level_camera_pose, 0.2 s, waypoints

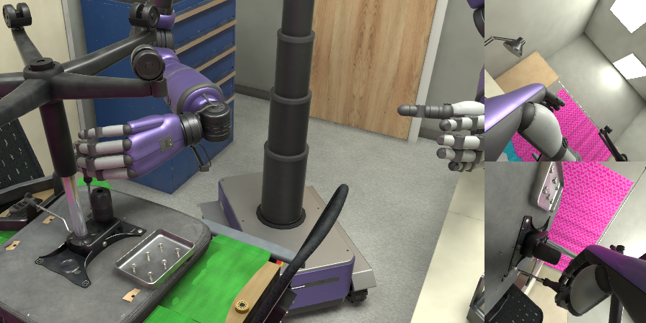R -367 696 1145, -97 18 17, -19 -10 -98, 26, tips 26 55 217, 37 106 219, 7 109 219, -22 105 212, -48 107 191. L 424 525 1064, -99 -10 -11, -13 24 96, 168, tips 26 18 216, 37 -182 218, 7 -183 219, -22 -184 213, -49 -181 180. Camera 1605, 1 52 86, 100 -2 0
R408674536403518517481490402026t500500500i500500500m500500500r500500500l500500500 L606631516401490489487524596168t500500500i500500500m500500500r500500500l500500500

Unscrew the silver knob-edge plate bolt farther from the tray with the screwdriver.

R408674536403518517481490402012t501528491i499482494m500495498r501497499l500501500
